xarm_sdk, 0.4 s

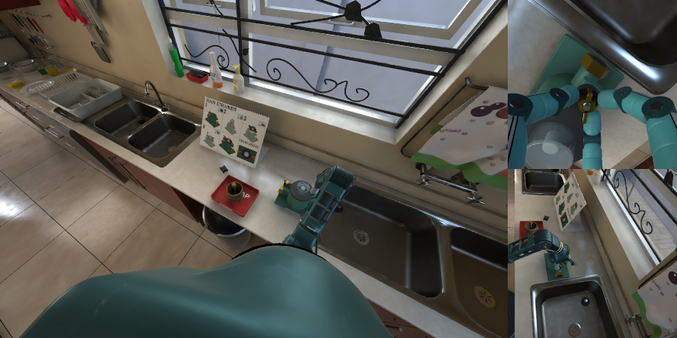R 533 -95 139, -1 -1 -100, -100 -2 1, 20, tips 0 -24 152, 13 8 150, -13 7 153. Base. Camera 97 28 799, 55 24 -80, 40 -92 0
arm.set_servo_cartesian([533.4, -95.3, 138.6, 179.7, -0.3, -89.0])
arm.set_gripper_position(113)
arm.move_thumb(0.0, -24.0, 152.5)
arm.move_index(13.3, 7.7, 150.4)
arm.move_middle(-13.0, 7.5, 152.6)
base.move(0.0, 0.0, 0.0)

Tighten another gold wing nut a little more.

arm.set_servo_cartesian([532.8, -91.7, 167.8, 181.6, -0.9, -87.5])
arm.set_gripper_position(465)
arm.move_thumb(0.0, -50.0, 152.7)
arm.move_index(40.0, 23.3, 152.6)
arm.move_middle(-46.4, 27.0, 150.2)
